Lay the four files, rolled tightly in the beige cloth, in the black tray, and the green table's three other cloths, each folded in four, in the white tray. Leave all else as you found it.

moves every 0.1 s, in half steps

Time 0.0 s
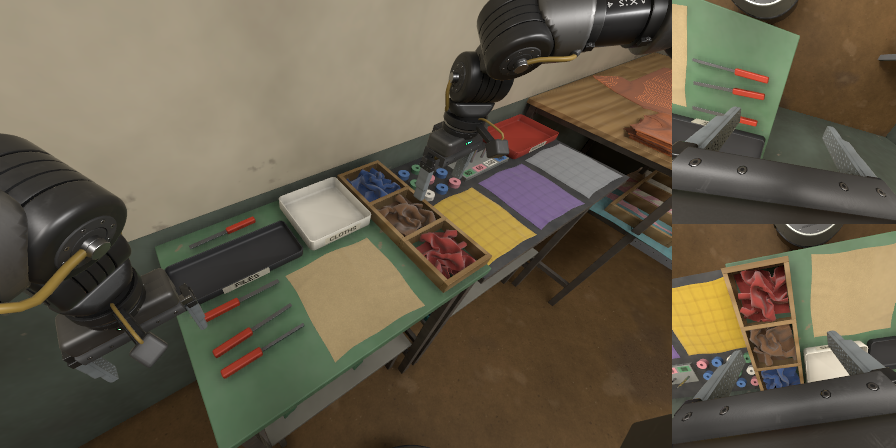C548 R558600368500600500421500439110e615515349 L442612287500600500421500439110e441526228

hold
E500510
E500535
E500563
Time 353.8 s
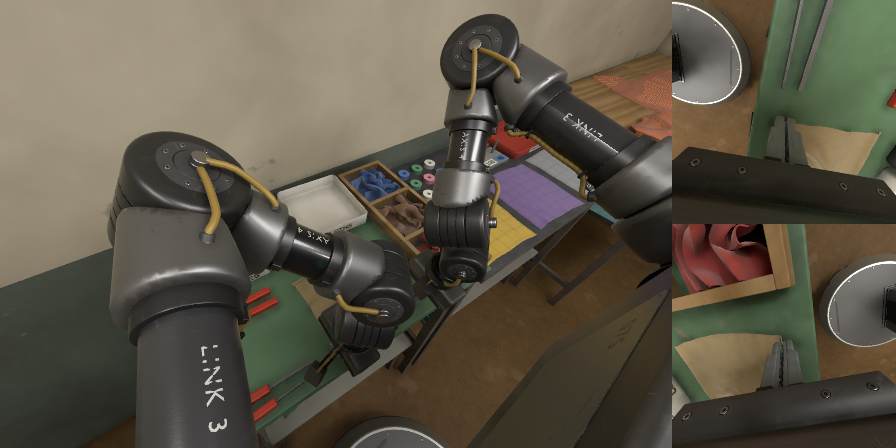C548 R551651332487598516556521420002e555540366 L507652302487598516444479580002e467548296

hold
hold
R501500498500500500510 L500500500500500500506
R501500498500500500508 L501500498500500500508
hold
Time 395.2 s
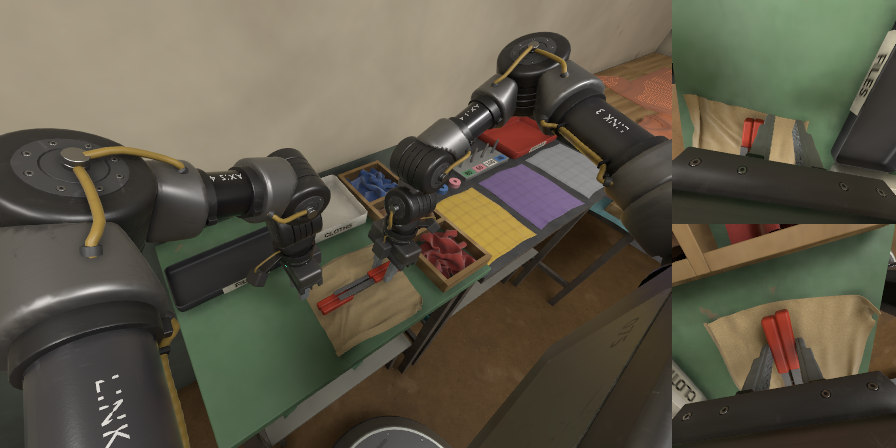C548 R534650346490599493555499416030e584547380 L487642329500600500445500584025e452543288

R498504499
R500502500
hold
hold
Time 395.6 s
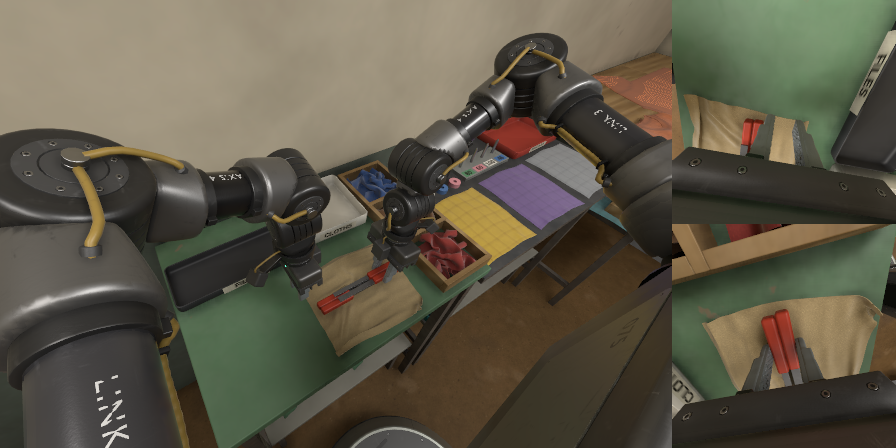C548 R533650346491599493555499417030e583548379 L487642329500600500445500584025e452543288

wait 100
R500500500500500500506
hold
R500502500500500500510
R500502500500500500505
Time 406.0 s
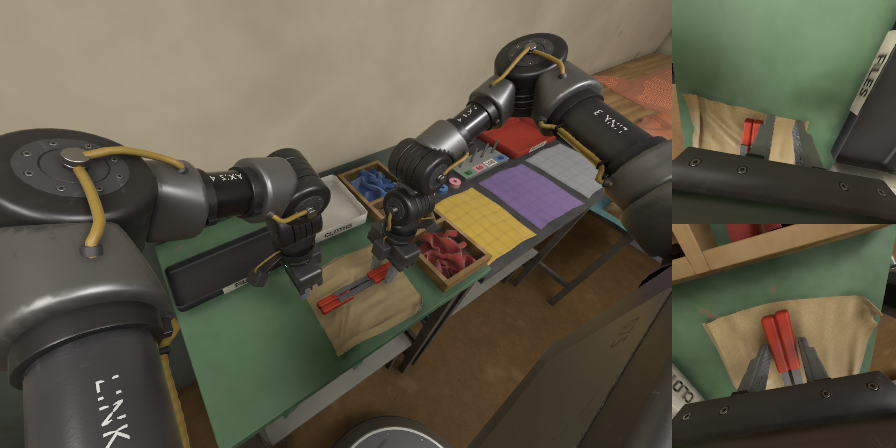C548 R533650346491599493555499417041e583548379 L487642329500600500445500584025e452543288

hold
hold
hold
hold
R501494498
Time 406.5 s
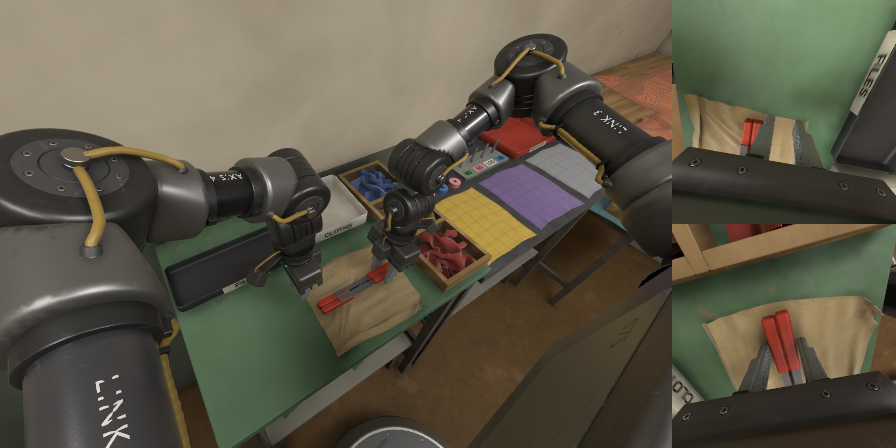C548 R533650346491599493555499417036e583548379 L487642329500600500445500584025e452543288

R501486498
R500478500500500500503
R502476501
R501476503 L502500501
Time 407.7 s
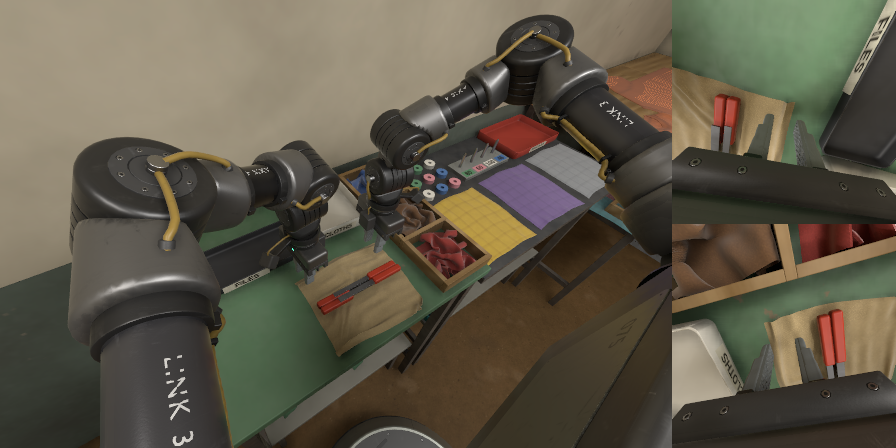C548 R528645364499600499553500415030e579542377 L489646341500600500440500580028e461548294

R495510516501502498497 L502506508
R497506508501502498500 L501502506500498500500
hold
hold
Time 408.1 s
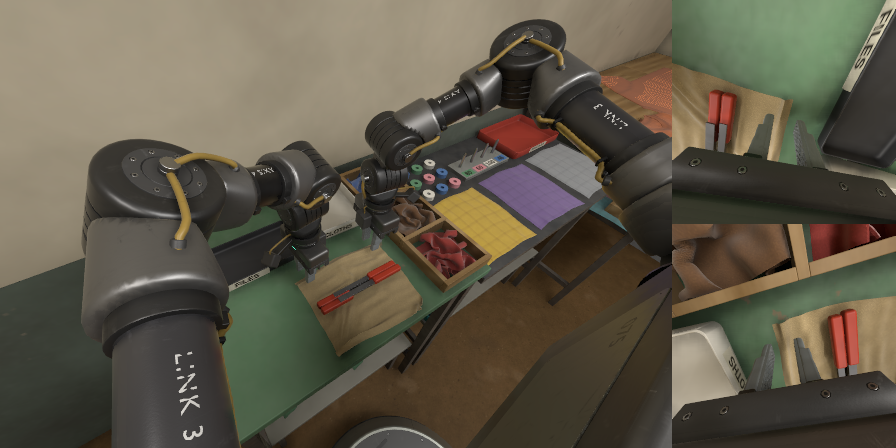C548 R528647366500600500552500414027e578543377 L489646342500600500439500579028e462549294

L499500497
hold
hold
hold
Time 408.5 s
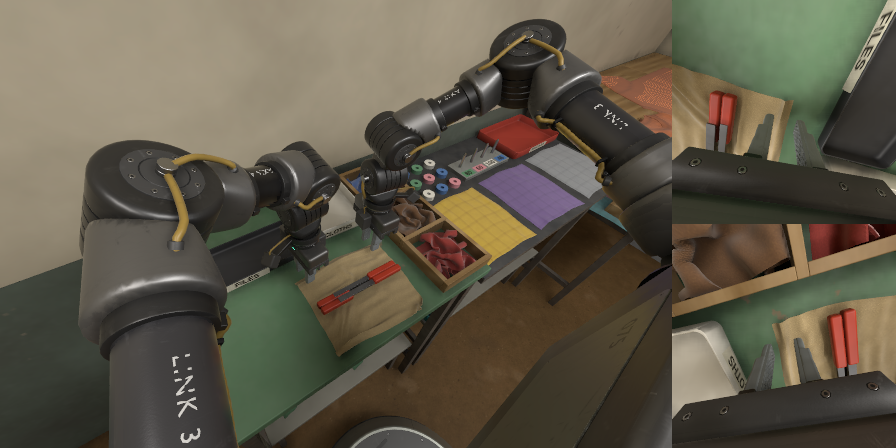C548 R528646366500600500552500414027e578543377 L489647342500600500439500579028e462549294

R500500500
hold
L500500500500500500497
R503506499 L501506498
R504512500500498500496 L500512496
R504518500 L500518493
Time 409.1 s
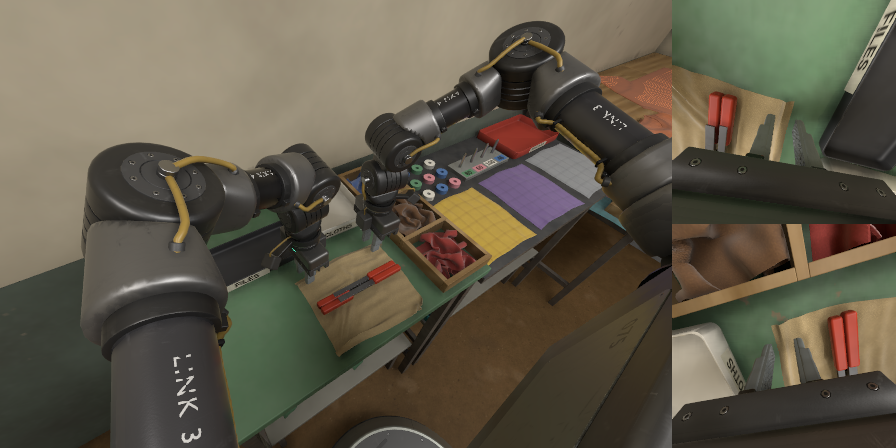C548 R528648366500600500552500415027e578544377 L489648342500600500439500579025e462550294

R504522500500498500494 L501520491500500500496
R506520499500498500500 L501520491
R506516499500498500500 L502516494
hold
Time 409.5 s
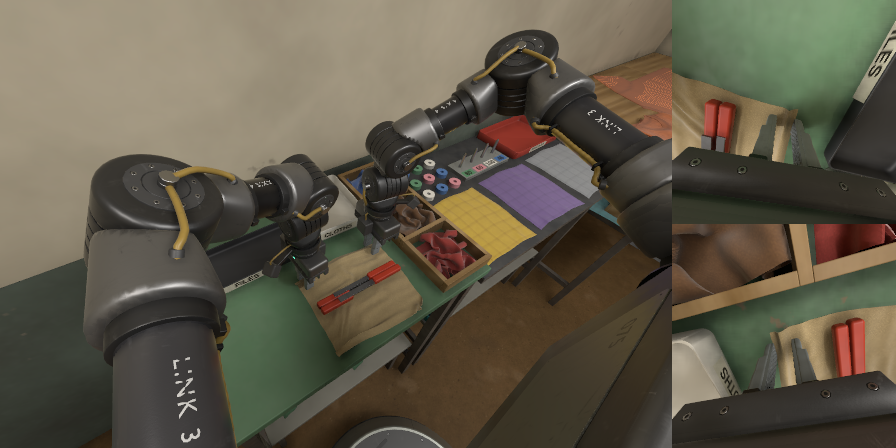C548 R529652366500600500553500415021e578547378 L489652340500600500439500579021e461553294

hold
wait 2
L500500500
R500502500 L500502500
R500504500 L500504500
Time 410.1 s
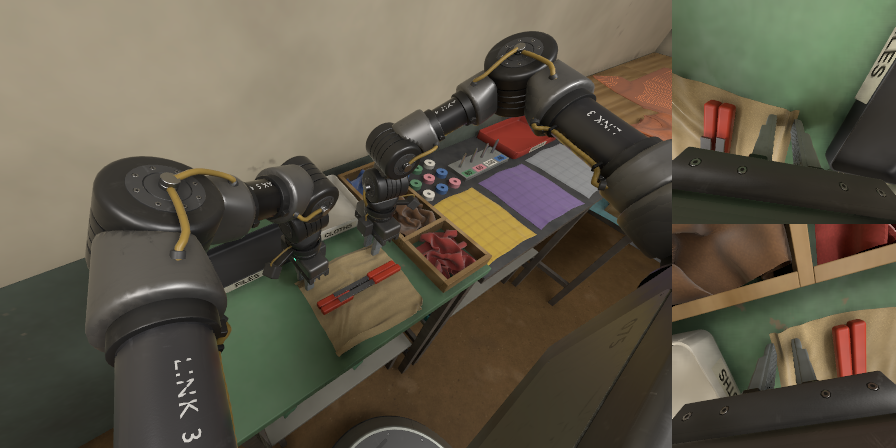C548 R529652366500600500554500416021e578547378 L489652340500600500439500579021e461553294

R500506500 L500506500
R500506500 L500506500
R501506498 L500506500
hold
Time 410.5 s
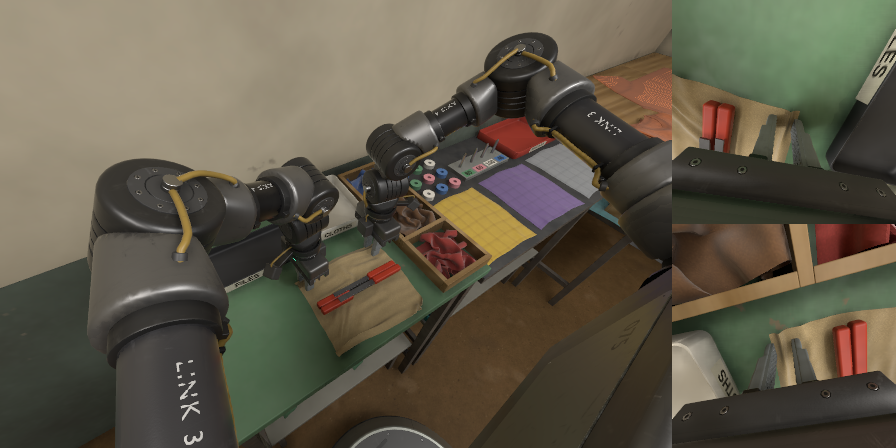C548 R529653366500600500553500416021e578548378 L489653340500600500439500579021e461554294

R500506500
R500506500500500500495 L500506500500500500496
R501508498 L501506498
R501506498500500500490 L501506498498500499490
R502506497 L501506498
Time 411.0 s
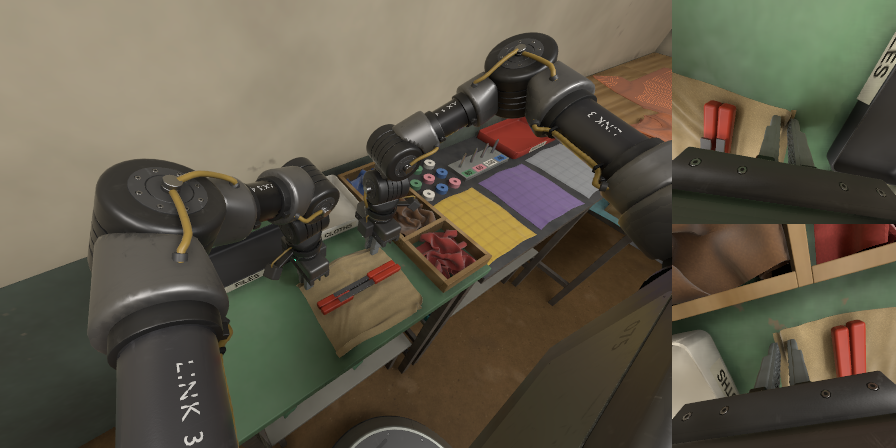C548 R529653366499600501553501416011e578548378 L490653340500600500439500579011e461554294

R501506498498500499497 L501506498500500500497
R502506497 L502506497
R502506497500500500495 L502506497500502500495
L502506497
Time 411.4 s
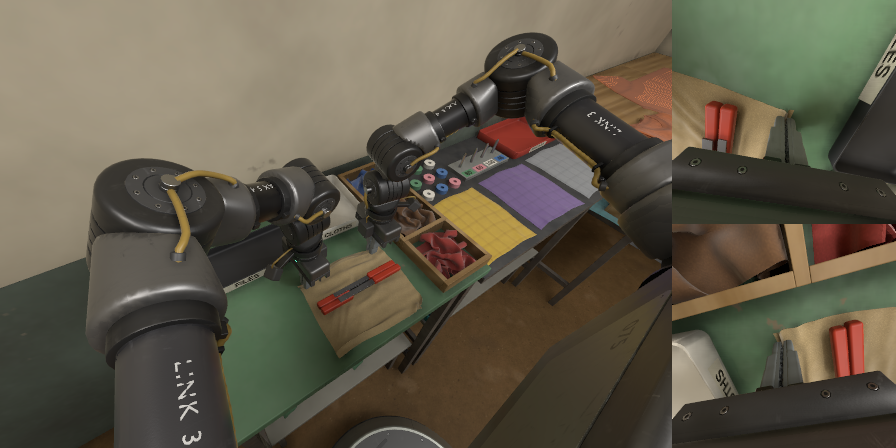C548 R529653366499600501553501416002e578548378 L490653339500600500440499580002e461554294

R504506498
R504506498 L500506496
R504506498
hold
L501504498
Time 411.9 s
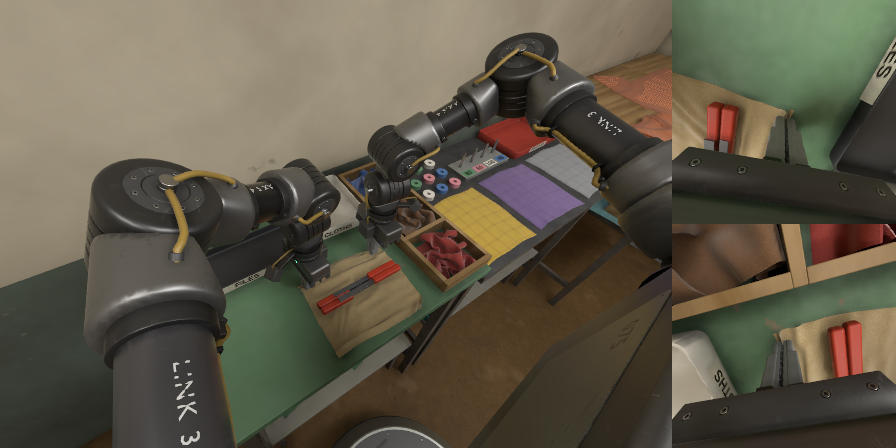C548 R530653365499600501553501415002e578548378 L490653339500600500440500580002e461554294

L501506498
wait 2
R504500498 L501500498
R505494496500498500500 L500492496500502500500
R505484496 L502482494502504501500
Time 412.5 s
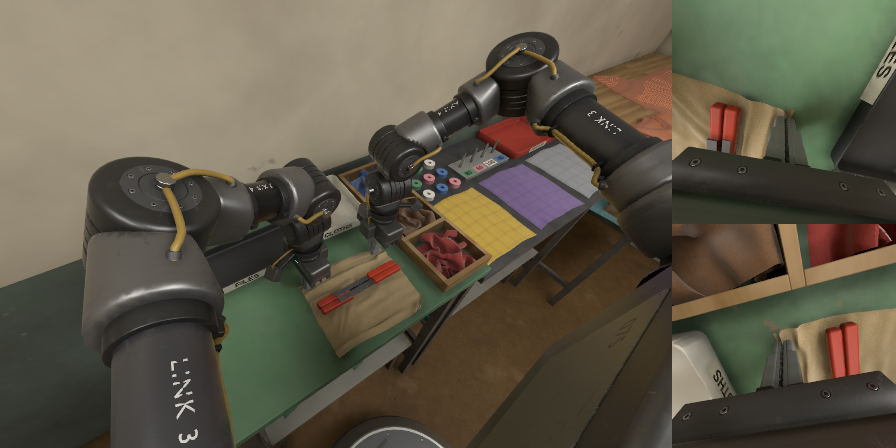C548 R530652365499600501554501416002e579547378 L490652339500600500440499580002e461553294

R504474493502498501500 L504474493503504502500
R505474492504498500500 L505474492504502505500
R508478491506498502500 L504478490504502505500
R508482491505500503500 L505480492505500503500
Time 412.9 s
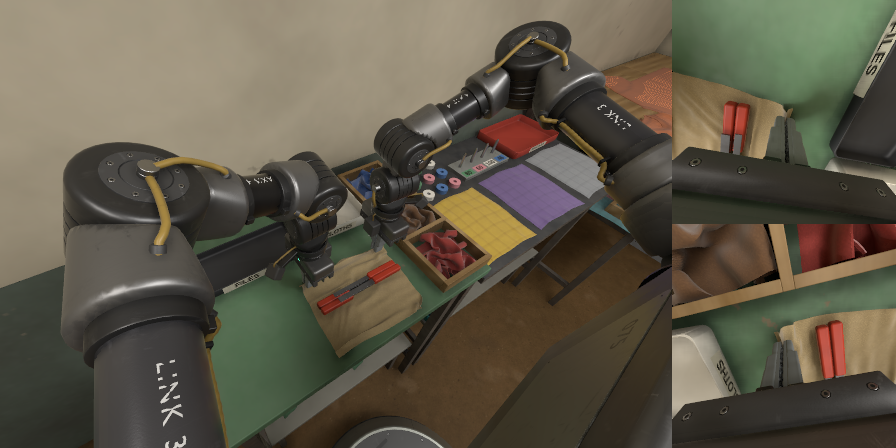C548 R532647363498600504555504417002e580544378 L491647337497600504442495581002e459549293

R506482490504500505500 L508482491505500503500
R508484488504500505500 L510484488505500503500
R510484488507500504500 L510484485507500504500
R511486486507500504500 L509486487506500506500
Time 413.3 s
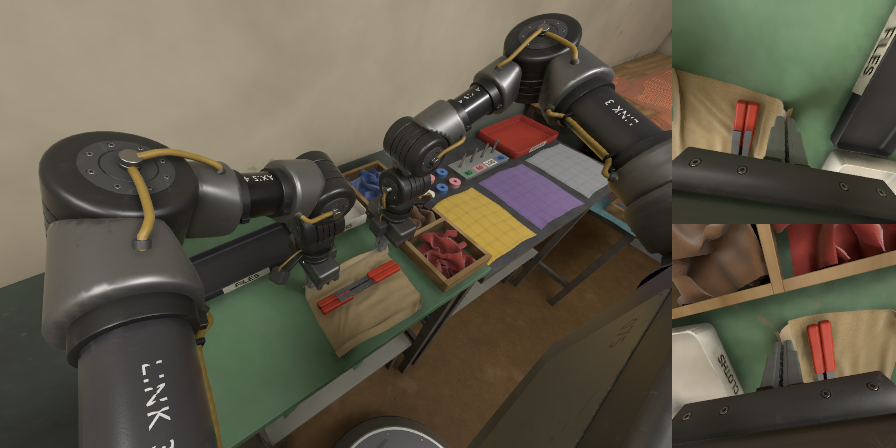C548 R533643361494600508555510417002e583541378 L493643334494599508442490581002e458546292

R510488485507500504500 L509490487506500506500
R511492486506500506500 L511492486506500506500
R511492486506500506500 L511492486507500504500
R512492484508500505500 L512492484507500504500
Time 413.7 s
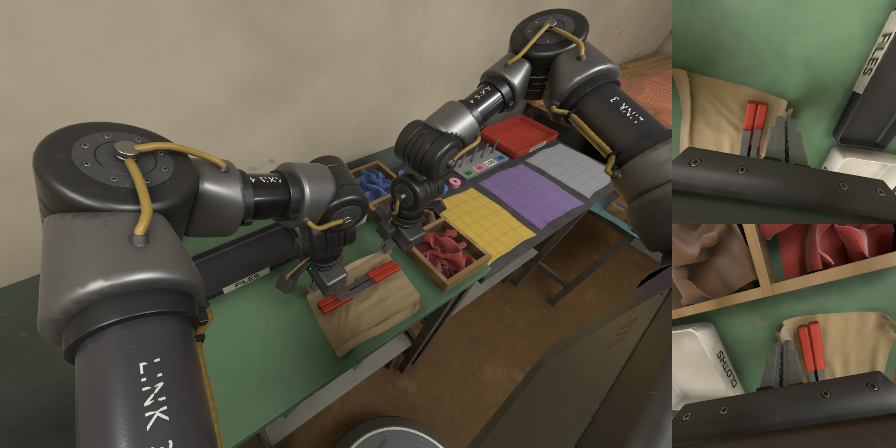C548 R536641358490599512554516417002e584539378 L496641331490599513443484580002e459544292

R511492483508500505500 L511494483508500505500
R511494483508500505500 L511496483507500507500
R511496483508500505500 L514498483507500507500
R512500484508500505500e486494496 L515500484507500507500
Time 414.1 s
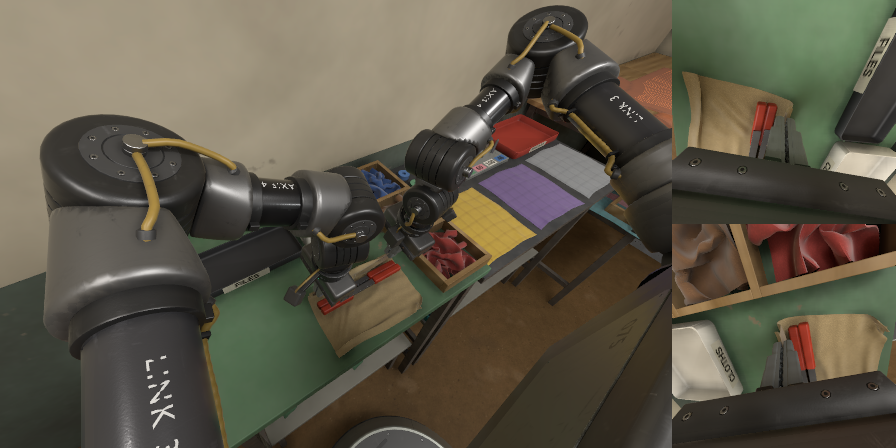C548 R538640354486597519553523419002e583539378 L498640328486597519444477579002e461543292

R511502486507500504500e484496495 L512500484507500504500
R511504486507500504500e484500495 L511502483507500504500
R511504483507500507500 L511506483508500505500e522496510
R510506485507500507500 L511508483507500507500
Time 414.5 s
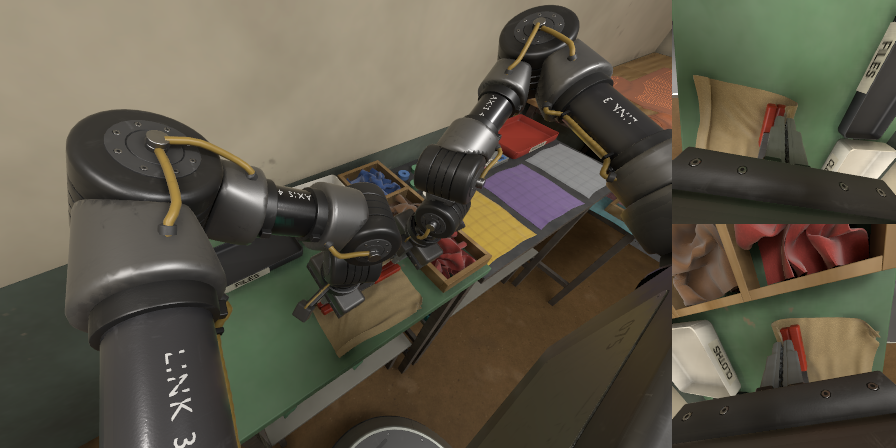C548 R540641351482595524552530420002e579538377 L500641324482595524445470578002e464542294

R510506488508500505500 L511506486507500507500
R510508488508500505500 L511510486507500507500
R508508488508500505500 L509512487507500507500
R506512490508500505500 L508516488507500507500
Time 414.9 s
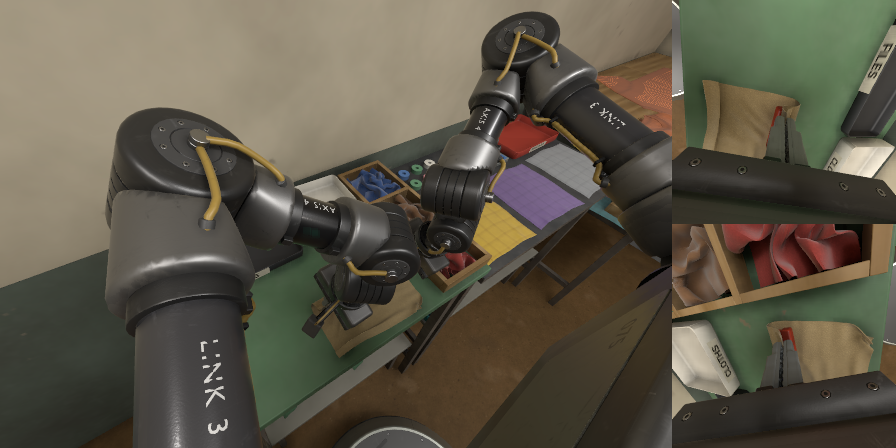C548 R542643348478593529551536422002e573540375 L503643322477593529446463576002e469543296

R505514492508500505500 L506516490508500505500
R506514494507500507500 L506518490508500505500
R504516493507500507500 L505516492506500506500
R502510497 L504510498504500505500
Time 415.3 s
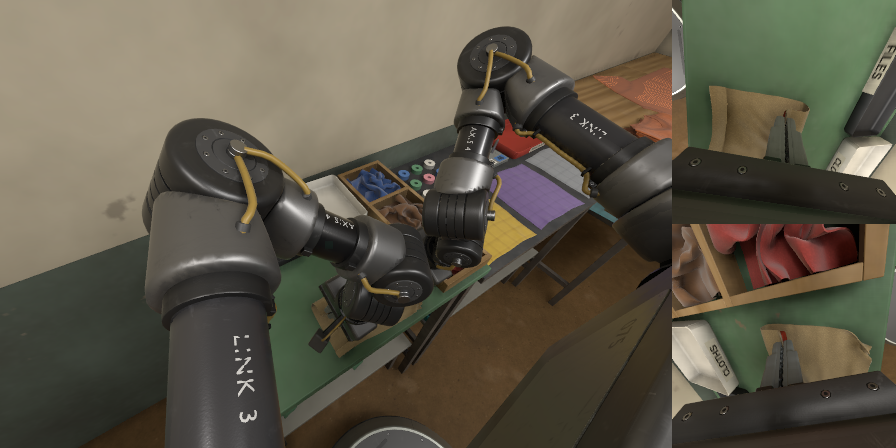C548 R543646347474590534549543424002e565545372 L504647320474590534448457574002e475546299

hold
R500500500
hold
L501500498
R501502498 L501502498
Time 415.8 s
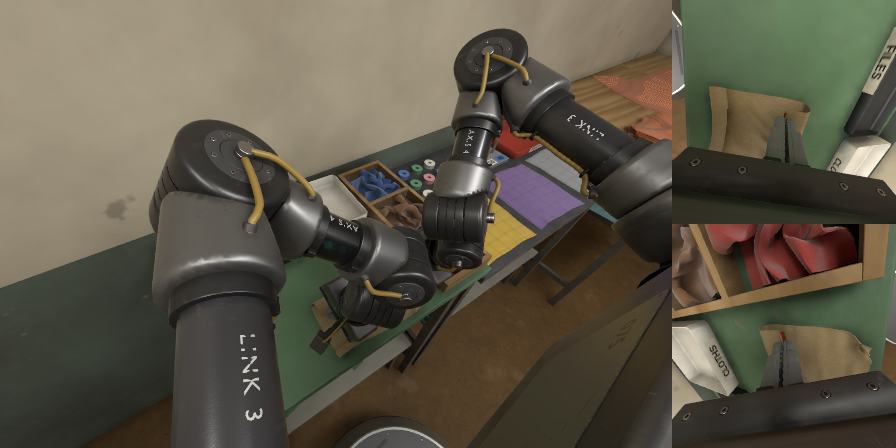C548 R543646347474590534549543424002e564545372 L504647320473590534448456574002e476547299

R501504498 L502506497500502500500
R502504497502500501500 L503508495
R503506495502500501510 L503508495500502500510
R503504495500500500506 L503506495498502499506
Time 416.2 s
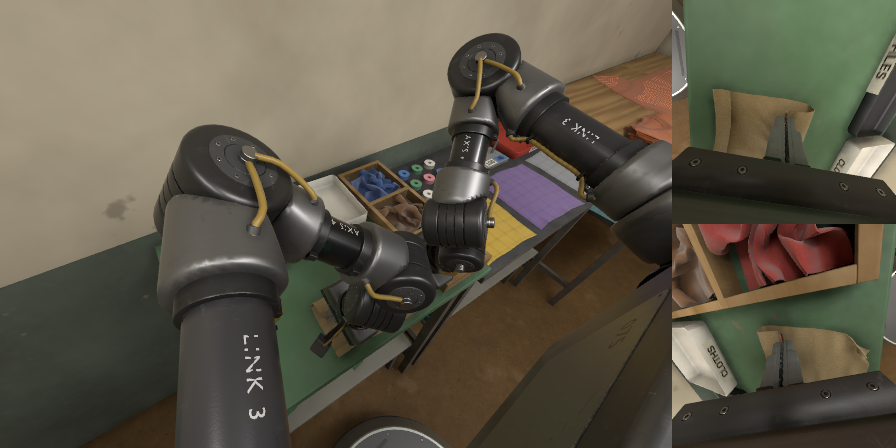C548 R544647346474590535549543424005e561547371 L504649319474590535449457574009e476548299

R503504495497500498511 L503502495497502498511
R503502495494500494500 L502500497493500496500
R506502494493500493507 L504500498493500493508
R504502493491500492500 L504502498491500492500
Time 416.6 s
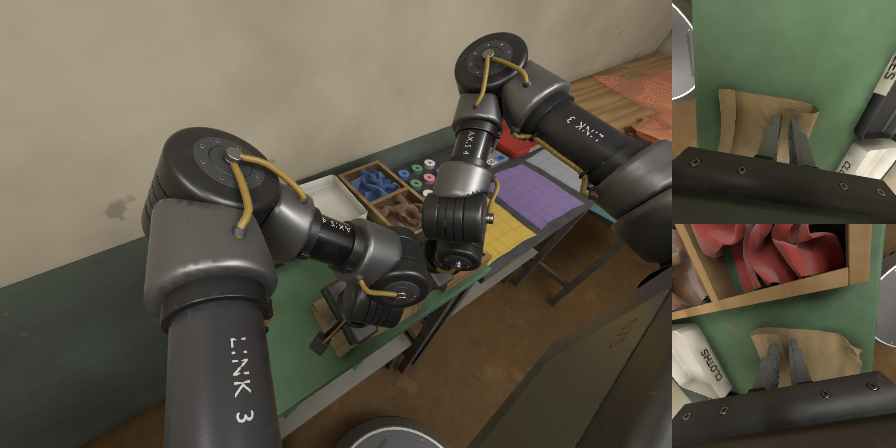C548 R545648345477592531550538423013e564547372 L505649318477593530448462577014e474549299

R504504493488500492500 L502504497489500491500
R504506493487500491500 L502504497488500490500
R506510494486500489500 L502506497486500489500
R503510495488500490500 L502506497488500490500
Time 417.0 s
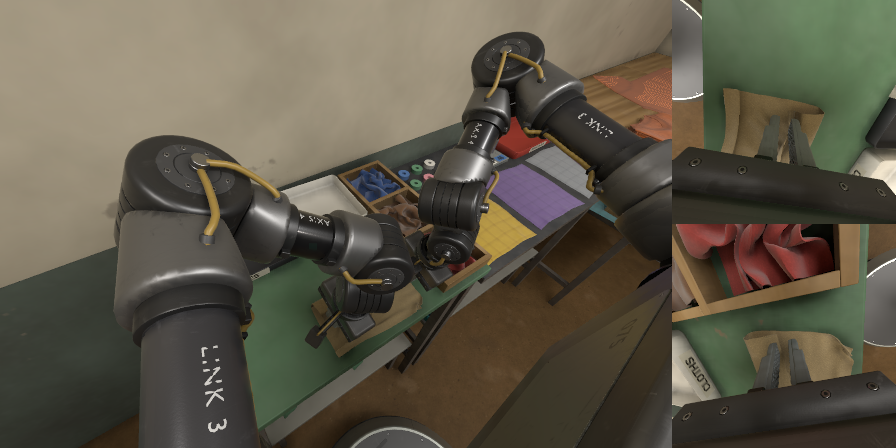C548 R546649344484596522553527419013e572547376 L506650318484596521446473580014e468549297

R500510496488500492500 L501506498489500491500
R501510498490500494500 L501506498491500492500
R501510498490500494500 L500506500490500494500
R501508498492500495500 L501506498492500495500
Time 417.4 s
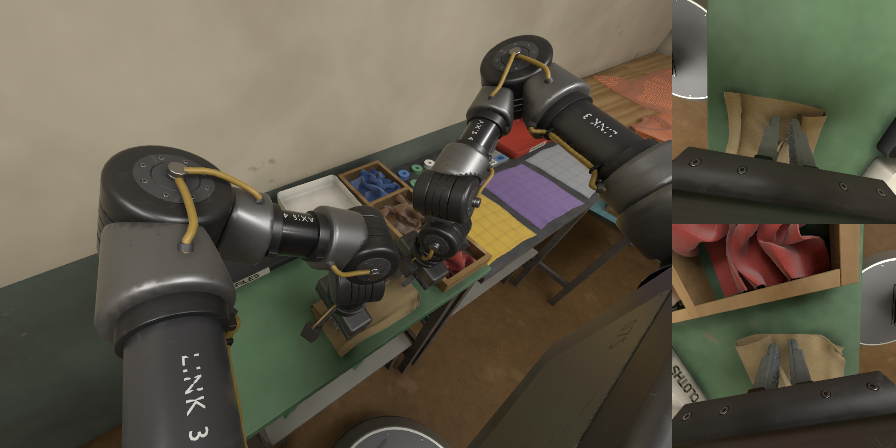C548 R546651343489598515554519418013e577548378 L506651317489598514445482581014e464551295

R501504498496500495500 L501504498495500497500
R503500495498500496500 L503500495497500498500
R505498492495500497500 L505496492497500498500
R508488491493500496500 L508488488494500494500
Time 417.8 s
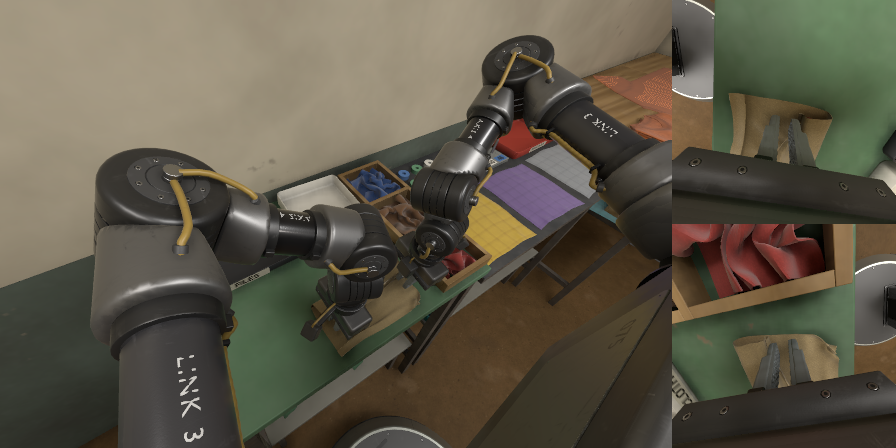C548 R547651342491599511554514417013e578549378 L507651316491599511444486582014e463551295

R509480489492500495500 L509480489491500492500
R508476491493500493500 L508476491491500492500
R505480492493500493500 L505480492493500496500
R503488495 L503488495497500498500
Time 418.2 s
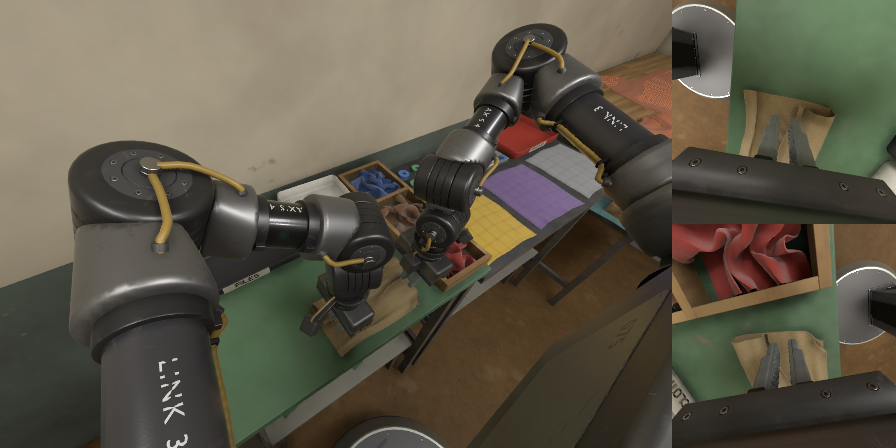C548 R548647340496600506555507417013e580544378 L508647314496600506444493582014e461549293

hold
hold
hold
R502498489498496499507 L502500489498498499507
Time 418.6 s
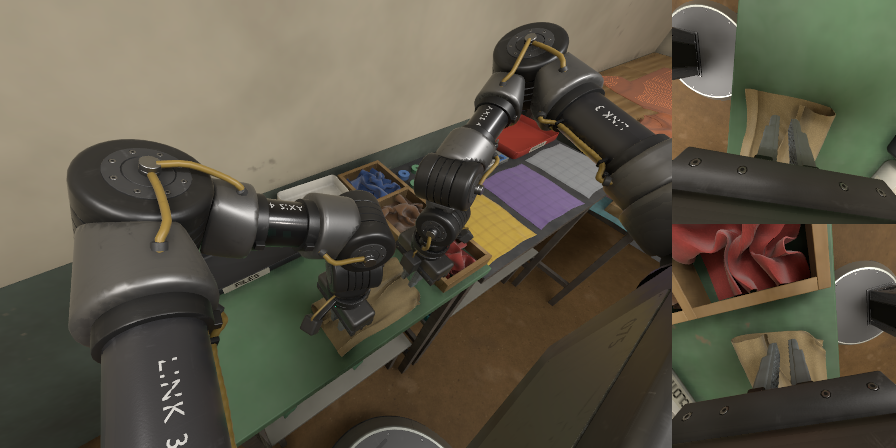C548 R548647340496600506555507417013e580544378 L508647314496600506444493582014e461549293

R507496478497494498514 L508500477497498498514e498496499
R513494465495490497500 L514500464493498496500e498496499
R514492459494488494506 L516500456493496496514
R513494461494490494500 L514500459494496494500
